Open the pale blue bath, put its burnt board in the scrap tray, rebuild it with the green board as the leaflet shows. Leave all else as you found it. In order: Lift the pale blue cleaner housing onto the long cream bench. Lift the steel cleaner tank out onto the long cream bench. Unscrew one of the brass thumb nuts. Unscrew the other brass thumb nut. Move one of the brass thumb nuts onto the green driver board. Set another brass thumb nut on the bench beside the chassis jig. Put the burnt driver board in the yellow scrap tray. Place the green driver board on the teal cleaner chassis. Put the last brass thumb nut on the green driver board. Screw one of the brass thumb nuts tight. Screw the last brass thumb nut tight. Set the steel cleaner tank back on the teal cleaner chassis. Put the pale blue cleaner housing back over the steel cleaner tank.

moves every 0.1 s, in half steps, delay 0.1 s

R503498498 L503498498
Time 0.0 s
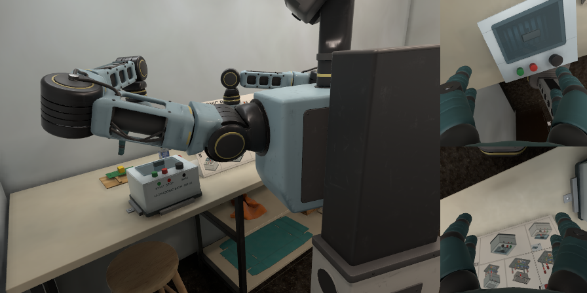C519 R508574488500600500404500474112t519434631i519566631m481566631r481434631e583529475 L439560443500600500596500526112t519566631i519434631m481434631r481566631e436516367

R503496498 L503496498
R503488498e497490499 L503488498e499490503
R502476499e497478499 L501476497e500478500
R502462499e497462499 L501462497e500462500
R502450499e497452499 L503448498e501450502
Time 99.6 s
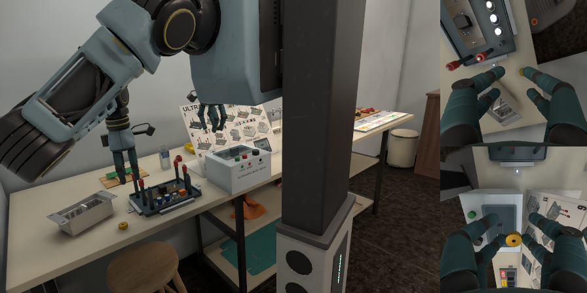C519 R491560485500600500441500581040t518472631i519528631m481519633r481481633e558513519 L433574428505600500518500402023t518520631i519480631m481472631r481528631e426527354

L543490586500602489500
L543490586499602490500
L542492584497602491500
L542498582495600491500
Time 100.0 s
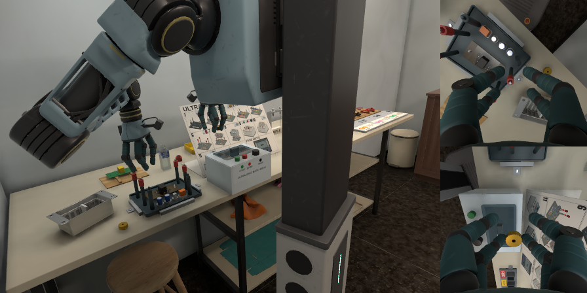C519 R491560485500600500441500581040t518472631i519528631m481519633r481481633e558513519 L439573441510599496469500405023t518520631i519480631m481472631r481528631e425528367

L536516573496590493500
L532540563497574494500
L522576540499548496500
L512606522
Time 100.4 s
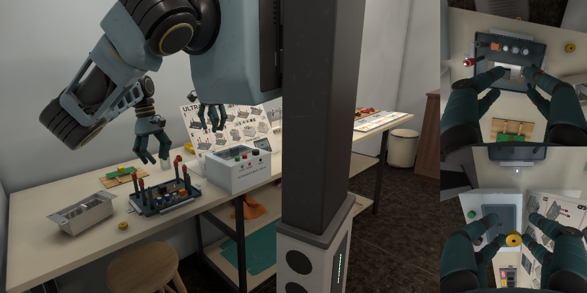C519 R491560485500600500441500581040t518472631i519528631m481519633r481481633e558513519 L445576454510599487423500436023t518520631i519480631m481472631r481528631e428526387

L506620506500510500500
L501618499
L500600497
L499576496
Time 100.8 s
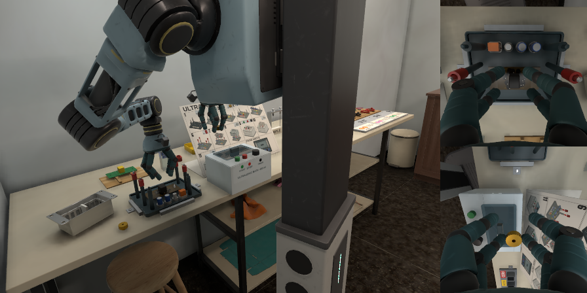C519 R491560485500600500441500581040t518472631i519528631m481519633r481481633e558513519 L446592456510598485419500442023t518520631i519480631m481472631r481528631e431529389

L500548494
hold
L500508497
hold
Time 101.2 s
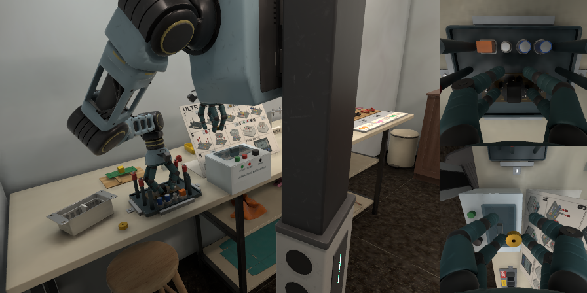C519 R491560485500600500441500581040t518472631i519528631m481519633r481481633e558513519 L446602456510599486419500442023t518520631i519480631m481472631r481528631e434532389

hold
hold
Lm500505502r500493501
Lr500495502
Lr500495502
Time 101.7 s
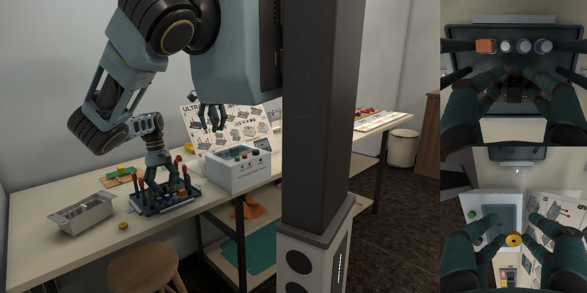C519 R491560485500600500441500581040t518472631i519528631m481519633r481481633e558513519 L446603456510599486419500442023t518520631i519480631m481473632r481526632e434532389

Lm500506501r500493501
Lm500508500r500492499
Lm500508500r500491499
Lm500509499r500491498
